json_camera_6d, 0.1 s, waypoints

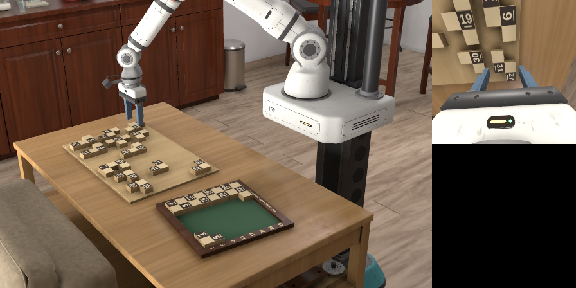R -280 -87 2020, 2 91 42, -60 -33 73, 64. Base. Camera 835, -2 -90 -43
{"arm": {"position": [-0.280, -0.087, 2.020], "rotation": [-0.800, 0.270, -0.536, -0.600, -0.328, 0.730], "gripper": 0.064}, "base": [0.000, 0.000, 0.000]}

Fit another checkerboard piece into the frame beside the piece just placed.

{"arm": {"position": [-0.280, -0.087, 2.022], "rotation": [-0.794, 0.273, -0.544, -0.608, -0.332, 0.721], "gripper": 0.064}, "base": [0.001, 0.000, 0.000]}
